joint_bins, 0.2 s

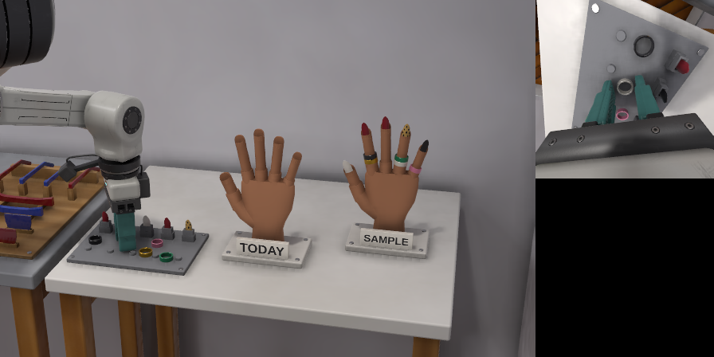R joints -55 63 98 65 -68 -72 40, 838 134 15, 0 0 -100, 83 56 0, 31. Torso joints 517. Base. Camera -385 -508 711, 88 27 -39, 30 -95 0

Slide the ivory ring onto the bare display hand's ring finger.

128 128 128 128 128 128 128 48 128 128 128 128
